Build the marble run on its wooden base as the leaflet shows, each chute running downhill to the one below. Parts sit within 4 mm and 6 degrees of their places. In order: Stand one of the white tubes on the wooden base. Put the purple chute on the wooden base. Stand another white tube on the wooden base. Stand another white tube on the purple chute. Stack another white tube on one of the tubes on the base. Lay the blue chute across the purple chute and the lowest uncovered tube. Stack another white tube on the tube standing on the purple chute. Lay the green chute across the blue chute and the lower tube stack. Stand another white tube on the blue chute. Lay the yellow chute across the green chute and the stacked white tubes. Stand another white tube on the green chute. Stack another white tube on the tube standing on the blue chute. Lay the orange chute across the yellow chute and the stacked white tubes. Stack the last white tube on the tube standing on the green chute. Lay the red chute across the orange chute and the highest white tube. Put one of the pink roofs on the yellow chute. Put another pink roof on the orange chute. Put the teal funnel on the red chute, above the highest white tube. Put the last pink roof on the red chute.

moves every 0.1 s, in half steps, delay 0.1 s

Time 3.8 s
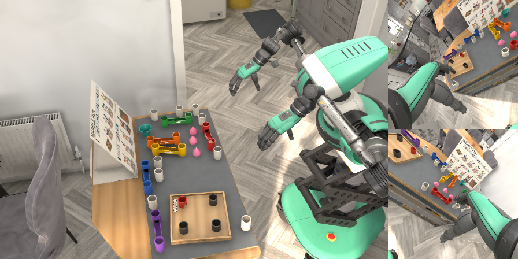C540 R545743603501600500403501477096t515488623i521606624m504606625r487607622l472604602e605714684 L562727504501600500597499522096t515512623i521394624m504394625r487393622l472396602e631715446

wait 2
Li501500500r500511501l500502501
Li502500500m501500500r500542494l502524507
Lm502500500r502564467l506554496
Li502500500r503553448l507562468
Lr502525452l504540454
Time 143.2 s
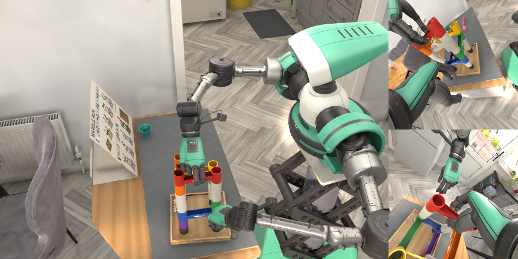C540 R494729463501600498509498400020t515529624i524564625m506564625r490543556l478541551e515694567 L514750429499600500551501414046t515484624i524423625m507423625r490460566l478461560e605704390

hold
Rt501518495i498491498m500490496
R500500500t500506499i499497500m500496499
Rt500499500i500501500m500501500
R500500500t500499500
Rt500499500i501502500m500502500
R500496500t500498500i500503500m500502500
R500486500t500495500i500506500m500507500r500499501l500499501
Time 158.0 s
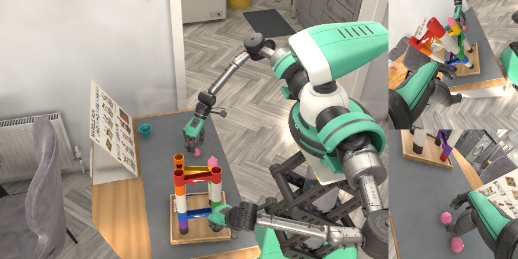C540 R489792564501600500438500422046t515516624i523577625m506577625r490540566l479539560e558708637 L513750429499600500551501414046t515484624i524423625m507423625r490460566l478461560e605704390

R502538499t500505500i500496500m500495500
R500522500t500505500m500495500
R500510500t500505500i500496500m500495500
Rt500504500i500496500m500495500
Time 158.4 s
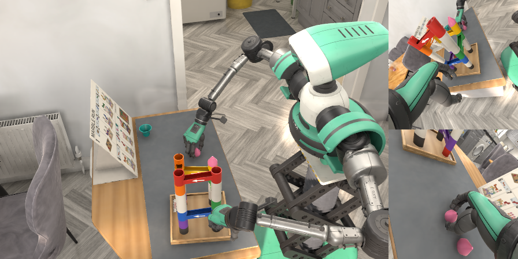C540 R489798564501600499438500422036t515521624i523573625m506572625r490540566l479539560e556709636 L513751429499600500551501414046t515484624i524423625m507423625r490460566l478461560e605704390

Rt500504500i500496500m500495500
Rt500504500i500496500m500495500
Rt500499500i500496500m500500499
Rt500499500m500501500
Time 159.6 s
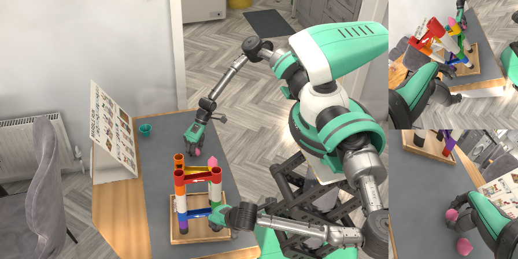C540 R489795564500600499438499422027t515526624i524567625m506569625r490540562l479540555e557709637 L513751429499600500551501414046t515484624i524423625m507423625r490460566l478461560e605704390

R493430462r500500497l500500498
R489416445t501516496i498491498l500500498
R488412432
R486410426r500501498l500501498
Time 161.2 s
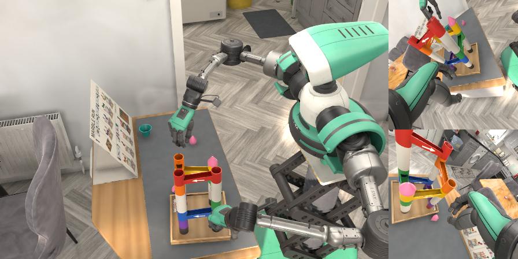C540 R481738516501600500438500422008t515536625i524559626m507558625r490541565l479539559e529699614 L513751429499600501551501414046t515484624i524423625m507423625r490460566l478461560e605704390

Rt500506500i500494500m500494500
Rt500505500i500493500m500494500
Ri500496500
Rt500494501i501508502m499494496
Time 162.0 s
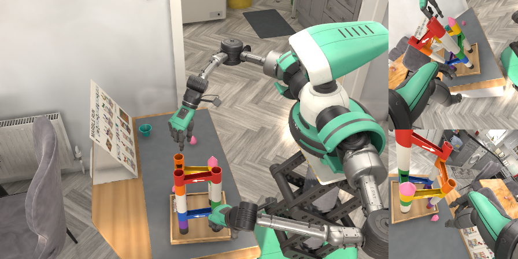C540 R481739516500600500438500422038t514510628i521589628m505538590r490540566l479539559e529699614 L513751429499600500551501414046t515484624i524423625m507423625r490460566l478461560e605704390

Ri495516495m501504487
Ri497508497
Rt500495499m501502496
Rt500501500i499499500m500502497
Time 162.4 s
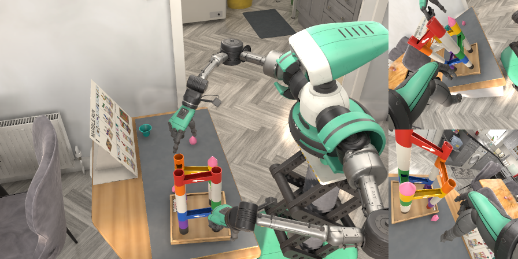C540 R481739516500600500438500422071t515488623i516605624m506542577r490540566l479539559e529699614 L513751429499600500551501414046t515484624i524423625m507423625r490460566l478461560e605704390

R500504500501498502500t500511502i499488502
R498514501501494504500t500513502i499483502
R497528503501488510500t500513501i500485501
R495536504502478516500i500489500
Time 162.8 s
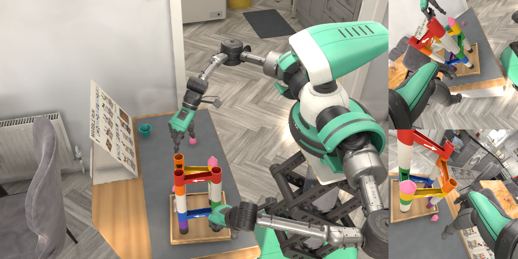C540 R480741516497600501441499419052t515500626i515589626m506544574r490540566l479539559e529701614 L513751429499600501551501414046t515484624i524423625m507423625r490460566l478461560e605704390

R496540506501472521500i500490500
R496542506502470523500t500502498i500489500
R496542506500470523500t500508499i500496500
R497540503498470524500t500511500i500495500
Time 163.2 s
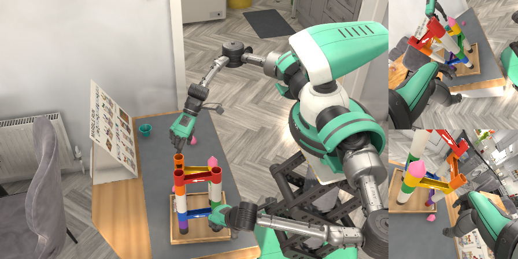C540 R479750517482598499460492409040t515506624i515578626m506544574r490540566l479539559e531705617 L513751429499600501551501414046t515484624i524423625m507423625r490460566l478461560e605704390

R498540505495472523500t500511500
R498542505495472523500t500502500i500494499
R496542508493470522500t501509499i502486498m500500498r500500498l500500499
R498542505493470522500t500502500i500499500m501500500r500499500l500500501
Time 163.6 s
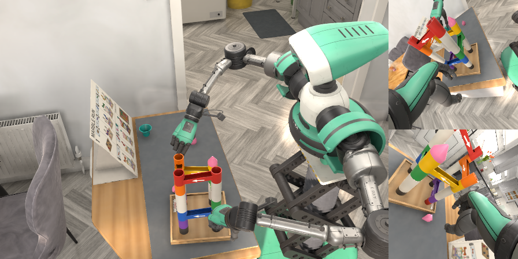C540 R478758518468594490482483403028t515515624i515572625m506544574r490540566l479539559e535709621 L514751429499600501551501414046t515484624i524423625m507423625r490460566l478461560e605704390

R498542505491470522500t500506500i500497500r500499500l500499500
R498544505490470520500t500500501i499507501m500500501r500500501l500500501
R496544508488470521500
R496544508488472521500t500499500
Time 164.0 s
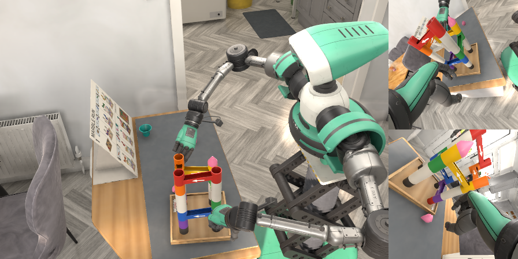C540 R477766518458587475505475403025t515519625i515574625m506544574r490540566l479539560e538713623 L513751429499600501551501414046t515484624i524423625m507423625r490460566l478461560e605704390

R496544508488472519500
R498544505487470517500
R498546505485468518500
R498546505483470519500
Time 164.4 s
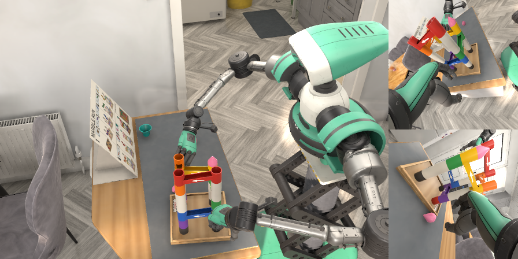C540 R476775519455579458528468410026t515518624i515575626m506544574r490540566l479539560e542724622 L514751429499600501551501414046t515484624i524423625m507423625r490460566l478461560e605704390

R499546503485472516500e512556479
R499546503485476512500e505548473
R498540501488482508500e502538476
R500532500
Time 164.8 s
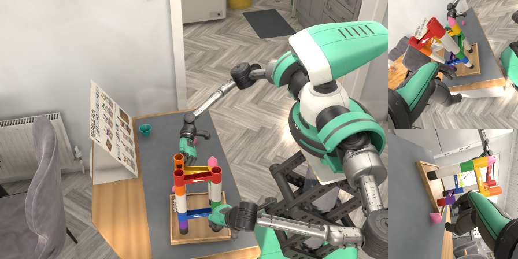C540 R475784519456569442545461420026t515518624i515575626m506544574r490540566l479539560e544735617 L513750429499600500551501414046t515484624i524423625m507423625r490460566l478461560e605704390

R500518500
hold
hold
R502500499
hold
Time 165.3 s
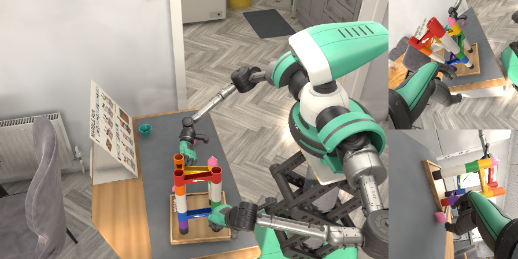C540 R476786519456568442546461420026t515518624i515575626m506544574r490540566l479539560e544736617 L514750429499600500551501414046t515484624i524423625m507423625r490460566l478461560e605704390

hold
R503500501
hold
R500500500
hold
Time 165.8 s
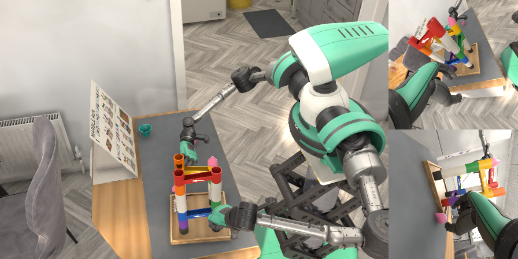C540 R476786519456569442546461420026t515518624i515575626m506544574r490540566l479539560e544736617 L514751429499600500551501414046t515484624i524423625m507423625r490460566l478461560e605704390

R500500500
R500502500
R495508493501502502500
R491518486501504502500
R488528479
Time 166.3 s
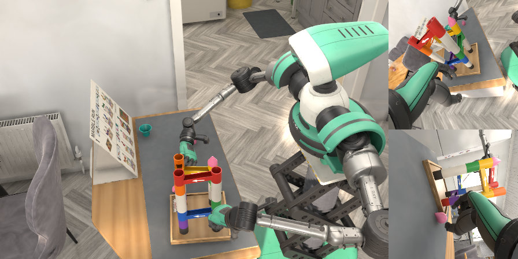C540 R475787518456568442546462420026t515518624i515575626m506544574r490540566l479539560e543737615 L514750429499600500551501414046t515484624i524423625m507423625r490460566l478461560e605704390

R485534476
R483530476
R485526482
R491518486
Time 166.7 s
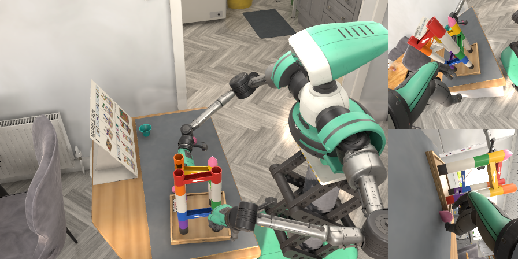C540 R472794513455568442545462419026t515518624i515575626m506544574r490540566l479539560e541742608 L513751429499600500551501414046t515484624i524423625m507423625r490460566l478461560e605704390

R495514491
R496508495
hold
R499502498
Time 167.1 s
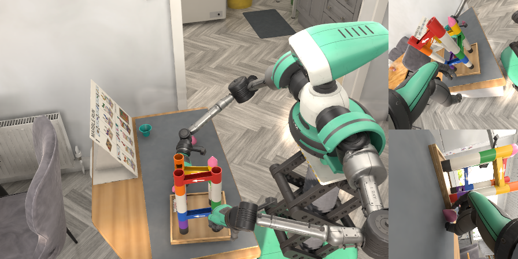C540 R471796511455568443545462419026t515519624i515575626m506544574r490540566l479539560e541743606 L514750429499600500551501414046t515484624i524423625m507423625r490460566l478461560e605704390

Rt500504500i500496500
Rt500505500i500495500
Rt501505500i500494500
Rt500505500i500494500
Rt500504500i500493500
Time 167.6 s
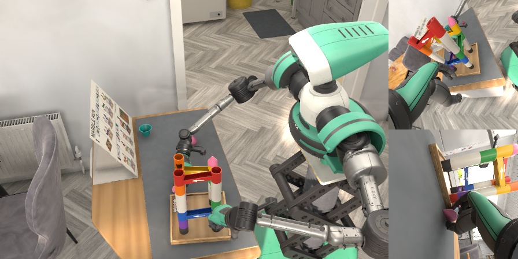C540 R471796511455568442545462419020t515523624i515573626m506544574r490540566l479539560e541743606 L514751429499600501551501414046t515484624i524423625m507423625r490460566l478461560e605704390

Rt500504500i500492499
Rt500501500i501494499
Rt501506499i502490498m500500499r500500499l500500498
Rt501511497i503485496m500500497r500500497
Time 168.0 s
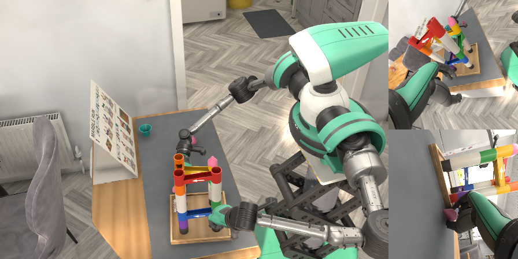C540 R471796511455568442545462419018t515525625i514571626m506544574r490540566l479539560e541743606 L514751429499600501551501414046t515484624i524423625m507423625r490460566l478461560e605704390

Rt501513497i502484496l501500497
Rt501510497i502488497m500500497r500500497
Rt501511497i502487497m500500497r500500497l501501497
Rt501512497i502486497m500500497
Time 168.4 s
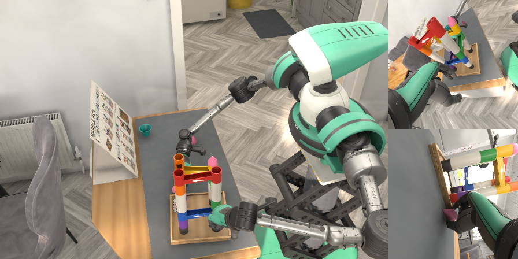C540 R471796511455568442545462419016t515526624i515570626m506544571r490540563l479539557e541743606 L514751429499600501551501414046t515484624i524423625m507423625r490460566l478461560e605704390

Rm500500497r500500497l500500498
Rm500500497r500500497l500500498
hold
Rm500500497r500501497l500501498
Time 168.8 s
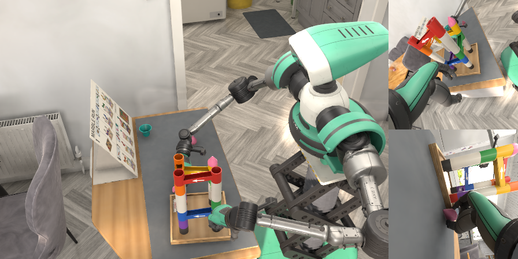C540 R471796511455568443545462419016t515526624i515570626m506544567r490540559l479540554e541743606 L514751429499600501551501414046t515484624i524423625m507423625r490460566l478461560e605704390

hold
hold
R500488500m500501498r499501499l500501499
R500472500
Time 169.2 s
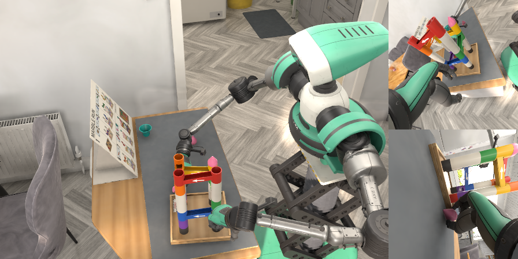C540 R471796511455568443545462419016t515526624i515570626m506544564r490541557l479541552e541743606 L514751429499600501551501414046t515484624i524423625m507423625r490460566l478461560e605704390

R499448503501502497500t501510497i502488497r499501499l500501499e492468524
R498436507504506492500t500506499i501493499r500502499e488454532
R497434510509510484500t500505499i501494499m500500501r500501500
R497442510515514476500m500500502r500500501l501499501
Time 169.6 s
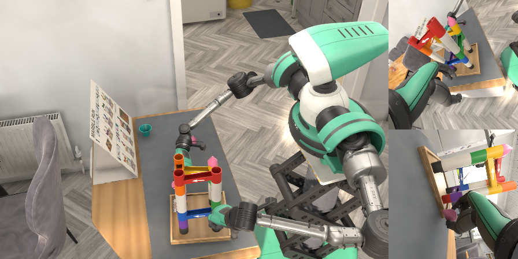C540 R470786512456571445541462417017t515525624i515569626m506545563r490542556l478542551e538735612 L513750429499600501551501414046t515484624i524423625m507423625r490460566l478461560e605704390

R496448508516516469500t500507499r500500502
R496452506516518467500m500500502r500500502
R496456506514518467500t500506499l500500501
R496456506514518467500
